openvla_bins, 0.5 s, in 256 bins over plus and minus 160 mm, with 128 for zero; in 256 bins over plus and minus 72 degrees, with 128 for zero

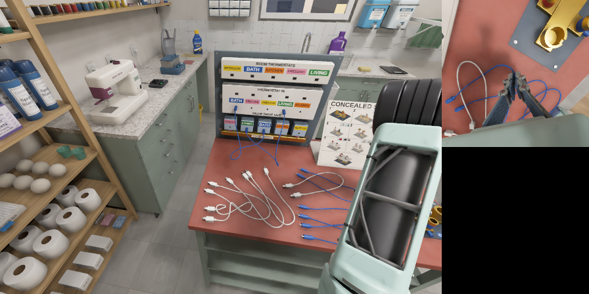R 548 182 690, 2 76 66, 58 53 -62, 3. Base. Camera 636, 0 -77 -64

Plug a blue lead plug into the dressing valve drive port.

112 74 99 134 130 126 0 128 128 128
